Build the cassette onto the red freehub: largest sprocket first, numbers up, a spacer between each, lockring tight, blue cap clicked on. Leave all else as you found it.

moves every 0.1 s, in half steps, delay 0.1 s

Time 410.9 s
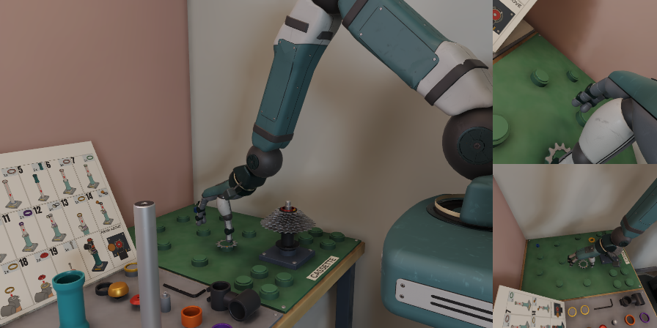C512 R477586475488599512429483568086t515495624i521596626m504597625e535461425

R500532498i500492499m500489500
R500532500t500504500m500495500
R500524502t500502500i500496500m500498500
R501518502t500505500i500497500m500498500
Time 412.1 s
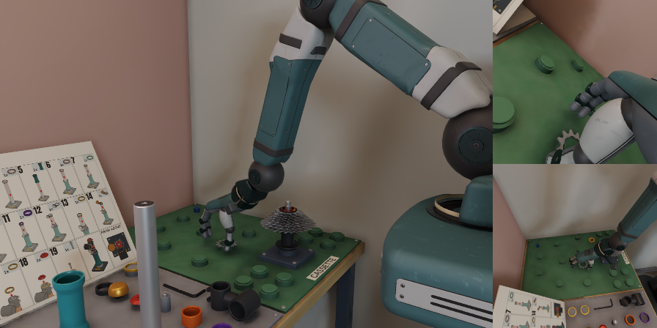C512 R479594477488599512430483570062t516508625i521584625m504585625e533466429

R508500502
R508500502
R509500504502502500500
R509500504t499501500
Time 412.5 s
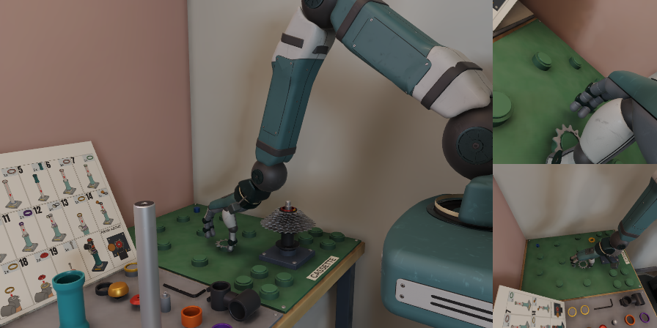C512 R481594477488599512431483570062t515508625i521584625m504585625e533466429

R507500504500502500500t499502500
R507500506
R505500505500502500500
R503500503
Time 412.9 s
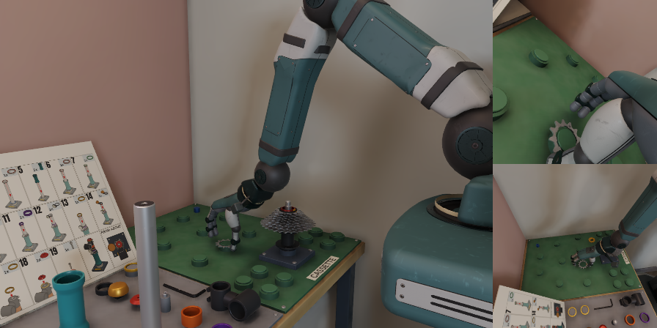C512 R482594478488598513432482571062t515508625i521584625m504585625e534466430

Rt500503499
hold
hold
hold
R503500503
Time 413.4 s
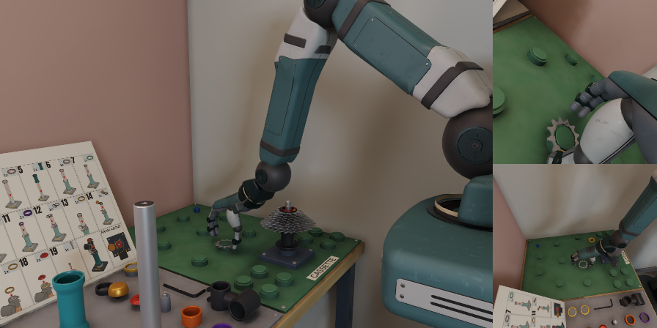C512 R483594479488598513432482571061t515508624i521584625m504585625e534466430

R505500505500502500500t500503501
R506502499497502497500
R506504493492500492500
R501508494485498486500
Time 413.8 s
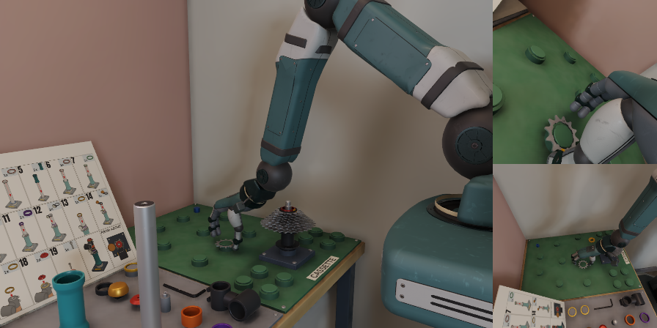C512 R484595479489599511433485572060t515510624i521584625m504585625e535466430

R494508499481498483500t500499500
R496506501487500487500t500498500
R498502500495500495500
hold
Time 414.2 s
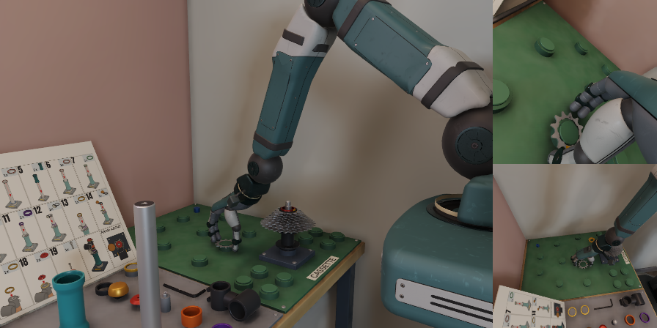C512 R484596478499600501431499573060t515510625i521584625m504585625e534466430

Rt500504500i500495500m500495500
hold
Rt500504500i500495500m500495500
Rt500504500i500495500m500495500
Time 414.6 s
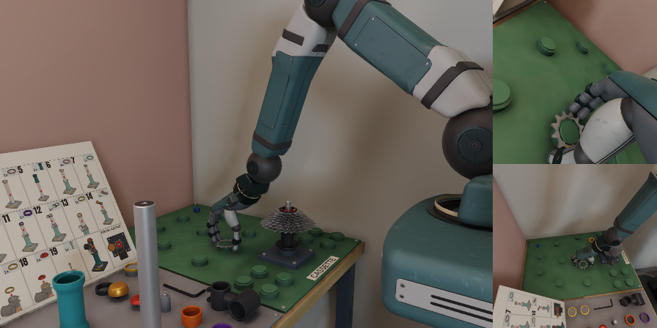C512 R484596478499600501431498573053t515513625i521580625m504581625e534466430

Rt500504500i500495500m500495500
Rt500504500i500495500m500495500
Rt500501500i500499500m499500500
Rt500505499i500498499m500499499
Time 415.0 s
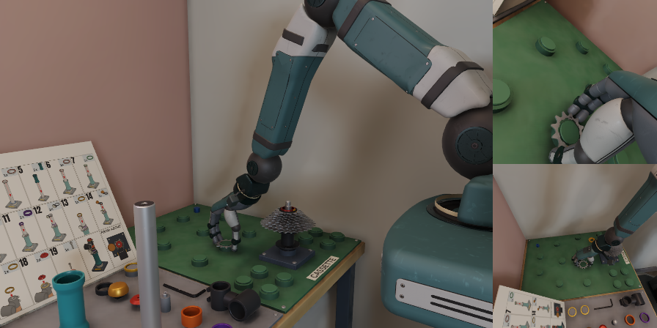C512 R484596478499600501431498573048t515514625i521576626m504577626e534466430

hold
Rt500506499i500496499m500498499
Ri500496500m500498500
hold
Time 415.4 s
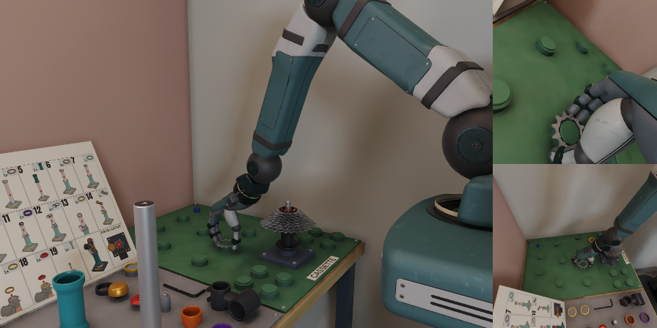C512 R484596478499600501431498573047t515515624i521577625m504577625e534466430

hold
R500496500
R500492500
R500492500
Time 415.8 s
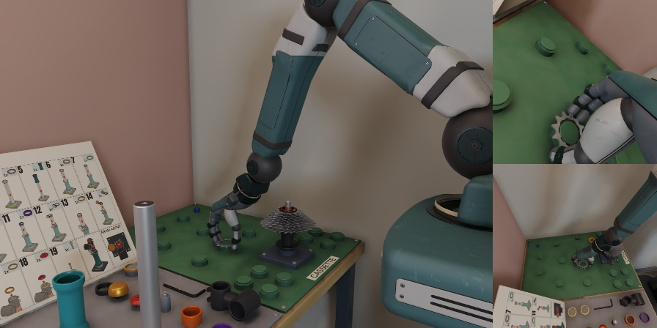C512 R484596478499600501431498573047t515515624i521576625m504577625e534465429

R500492500
hold
hold
hold
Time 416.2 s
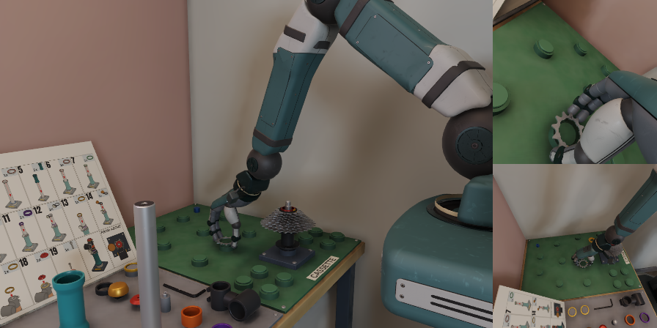C512 R484595478499600501431498573047t515515624i521576625m504577625e535464429

R500488500
R500474500
R504460499
R507450497
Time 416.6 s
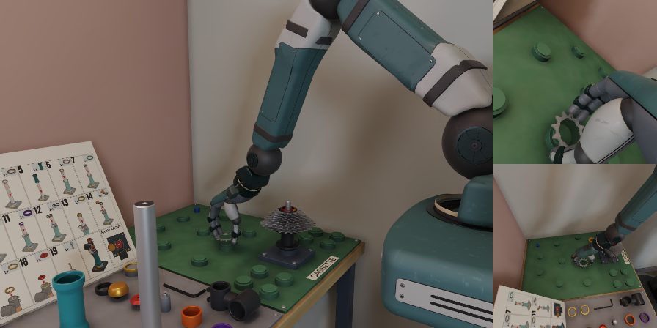C512 R484590478499600501431498573047t515515624i521576625m504577625e537461427

R516440493
R523432491500502500500
R527426490
R529426490500502500500
